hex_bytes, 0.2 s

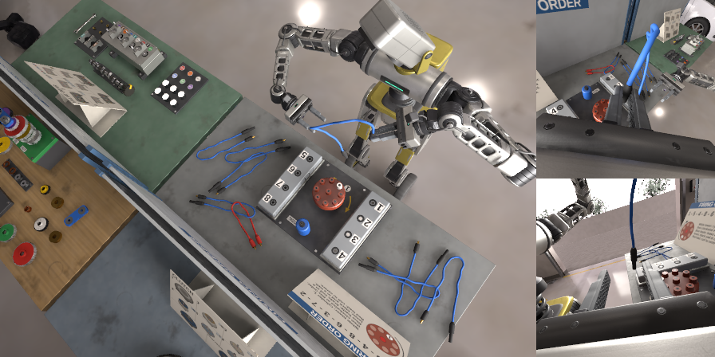R -12 1259 694, 72 4 -70, -70 4 -71, 50. L 160 1036 517, -88 47 3, 4 0 100, 11. Base. Camera 1539, -15 92 35, 99 16 0

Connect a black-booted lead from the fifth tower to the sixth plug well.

7CC83B9CD79B6938D88C3800800800800800800FFB800800800
